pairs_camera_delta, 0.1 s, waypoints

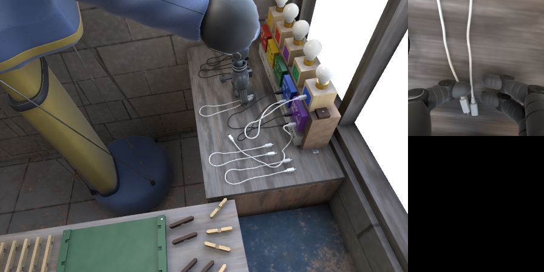R 167 -168 1211, 15 57 81, -16 -79 59, 15, tips 0 -19 159, 15 18 160, -15 18 160. Camera 1683, -10 -58 -81

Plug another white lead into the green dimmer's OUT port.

position x=+1 y=-16 z=+11 rotation rx=+0.0 ry=+1.6 rz=+1.8 grip=-1 thumb thumb_x=+0 thumb_y=+0 thumb_z=-1 index index_x=+0 index_y=+1 index_z=+1 middle middle_x=+0 middle_y=+0 middle_z=+0
